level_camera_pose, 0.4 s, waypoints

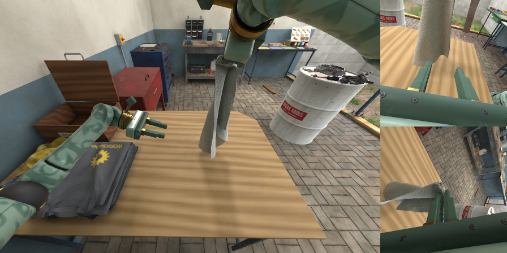R 101 92 389, -1 63 78, 22 -76 61, 4. L -108 349 363, 94 35 -2, -2 -1 -100, 44. Base. Head 0 42. Camera 1387, 0 67 74, 100 0 0
R525523347499563578522424561004 L473587341594535498498499400044 B500500500 E500500

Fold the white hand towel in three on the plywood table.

R525523347499563578522424561003
